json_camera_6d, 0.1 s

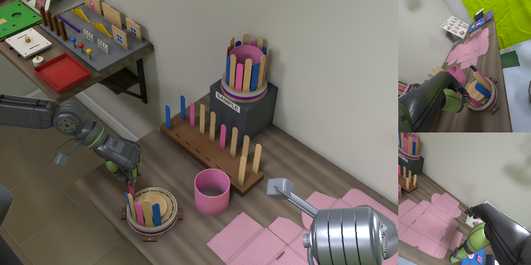R 220 184 669, 0 68 73, 71 -52 48, 96, tips 15 -12 123, 21 106 124, 4 106 125, -13 107 122, -28 104 102. L -171 122 1114, 13 69 71, -96 -9 26, 0, tips 16 -40 124, 17 -52 126, 7 -45 63, -10 -43 56, -22 -41 51. Base. Camera 1015, 0 -68 -73
{"right": {"position": [0.220, 0.184, 0.669], "rotation": [-0.703, -0.519, 0.486, 0.711, -0.516, 0.477], "gripper": 0.096, "thumb": [0.015, -0.012, 0.123], "index": [0.021, 0.106, 0.124], "middle": [0.004, 0.106, 0.125], "ring": [-0.013, 0.107, 0.122], "little": [-0.028, 0.104, 0.102]}, "left": {"position": [-0.171, 0.122, 1.114], "rotation": [-0.249, 0.715, -0.654, -0.960, -0.095, 0.262], "gripper": 0.000, "thumb": [0.016, -0.040, 0.124], "index": [0.017, -0.052, 0.126], "middle": [0.007, -0.045, 0.063], "ring": [-0.010, -0.043, 0.056], "little": [-0.022, -0.041, 0.051]}, "base": [0.000, 0.000, 0.000]}

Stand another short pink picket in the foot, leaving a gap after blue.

{"right": {"position": [0.220, 0.183, 0.669], "rotation": [-0.703, -0.518, 0.487, 0.711, -0.516, 0.477], "gripper": 0.096, "thumb": [0.015, -0.012, 0.123], "index": [0.021, 0.106, 0.124], "middle": [0.004, 0.106, 0.125], "ring": [-0.013, 0.107, 0.122], "little": [-0.028, 0.104, 0.102]}, "left": {"position": [-0.171, 0.124, 1.117], "rotation": [-0.249, 0.714, -0.655, -0.961, -0.097, 0.260], "gripper": 0.000, "thumb": [0.015, -0.040, 0.124], "index": [0.017, -0.051, 0.126], "middle": [0.007, -0.045, 0.063], "ring": [-0.010, -0.042, 0.056], "little": [-0.021, -0.041, 0.052]}, "base": [0.000, 0.000, 0.000]}
